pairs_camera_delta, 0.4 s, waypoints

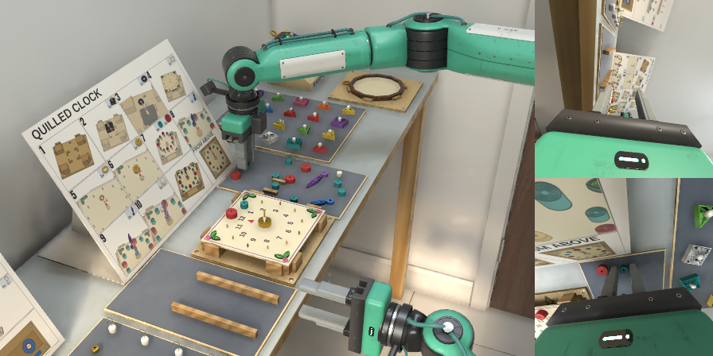R -46 -39 1404, 2 84 55, 42 -50 75, 22. L 62 184 1004, -91 -21 36, -2 -83 -56, 44. Base. Camera 768, -3 -83 -55

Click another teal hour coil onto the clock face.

R: position x=+0 y=+5 z=+3 | L: position x=+0 y=+0 z=+0 | base forward=+0 left=+0 turn_left=+0.0
